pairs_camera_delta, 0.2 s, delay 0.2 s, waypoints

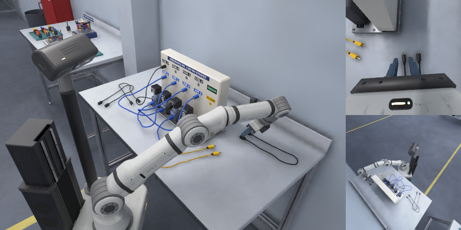R 340 79 1193, -35 50 79, 71 -41 57, 29. Base. Camera 811, 0 -81 -58

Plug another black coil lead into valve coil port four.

position x=-4 y=+20 z=+23 rotation rx=-0.4 ry=-0.1 rz=+0.3
